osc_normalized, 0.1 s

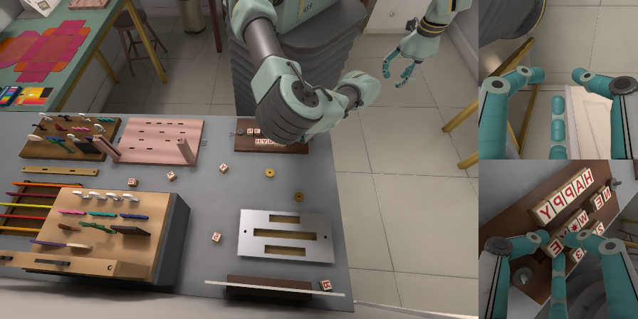R 262 -241 37, -46 -43 -78, -88 33 34, 23, tips 0 -21 146, 14 8 145, -18 11 146. L 380 120 109, 0 0 -100, 25 97 0, 39, tips 0 27 147, 24 -13 147, -23 -14 147. Base. Camera 524 -612 640, -41 27 -87, 64 77 -7

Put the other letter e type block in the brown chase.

[-0.002, -0.002, 0.000, 0.000, 0.000, 0.000, 0.89, 0.000, 0.000, 0.000, 0.000, 0.000, 0.000, -0.008, 0.005, 0.006, 0.000, 0.000, 0.000, 0.000, 0.000, 0.000, 0.46, 0.000, 0.000, 0.000, 0.000, 0.000, 0.000, 0.000, 0.000, 0.000, 0.000, 0.000, 0.000]
